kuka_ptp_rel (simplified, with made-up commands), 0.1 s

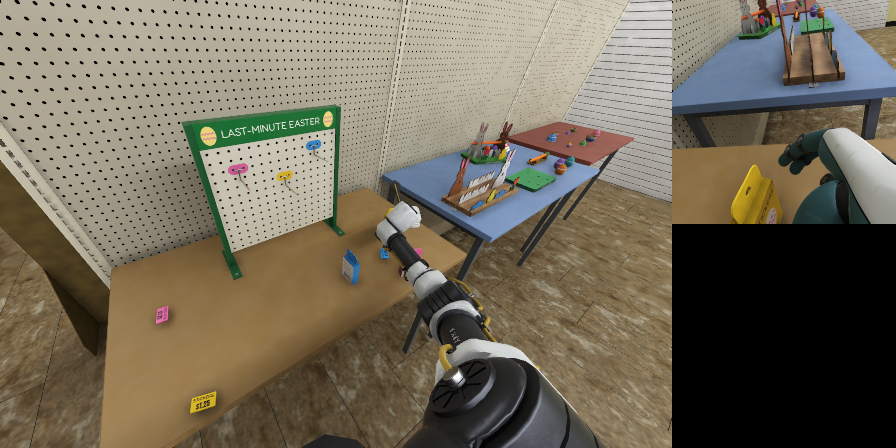R joints 26 47 56 -4 -51 119, 496 -755 894, 66 -24 -71, -34 -94 0, 72, tips 15 4 124, 23 91 125, 6 91 125, -10 40 66, -21 39 60. Torso joints 324. Base. Head -41 35. Camera 84 -64 1438, 59 -53 -61, -65 -76 3

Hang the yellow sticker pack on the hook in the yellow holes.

PTP_REL {A1 3.44, A2 -1.46, A3 -5.53, A4 -2.66, A5 3.03, A6 0.02}
GRIP(63.5)
SET_thumb({thumb_x 0.0, thumb_y 1.2, thumb_z 0.0})
SET_index({index_x 0.0, index_y -1.4, index_z 0.0})
SET_middle({middle_x 0.0, middle_y -1.6, middle_z 0.0})
